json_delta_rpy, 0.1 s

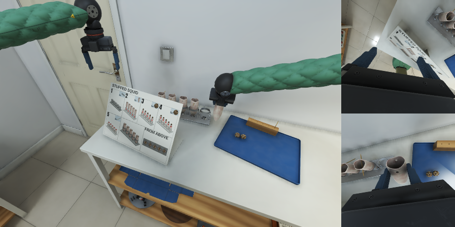R 797 -260 178, 53 -19 -83, -33 -94 0, 44. L 806 299 374, 0 0 -100, 0 -100 0, 110. Base. Camera 150 0 637, 77 0 -63, 0 -100 0

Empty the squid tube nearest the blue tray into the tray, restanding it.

{"right": {"position": {"x": 7.3, "y": 4.2, "z": 3.8}, "rotation": {"roll": -1.5, "pitch": -3.4, "yaw": 0.0}, "grip": 0.31}, "left": {"position": {"x": 0.1, "y": 0.3, "z": -0.1}}}
